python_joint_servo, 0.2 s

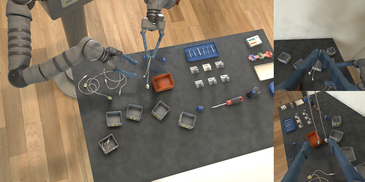R joints 70 37 -65 119 74 -72 -127, 572 12 1081, 55 60 -58, 74 -68 0, 50. L joints 64 31 -34 117 84 -96 -127, 610 63 1216, 69 -55 -47, -62 -78 0, 0. Camera 941 -390 2226, -22 28 -93, 60 80 10
right.servo_j([1.220, 0.646, -1.128, 2.083, 1.291, -1.258, -2.221])
right.gripper.move(0.050)
left.servo_j([1.114, 0.539, -0.601, 2.050, 1.466, -1.683, -2.216])
left.gripper.move(0.000)

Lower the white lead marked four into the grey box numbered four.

right.servo_j([1.261, 0.641, -1.127, 2.081, 1.343, -1.289, -2.203])
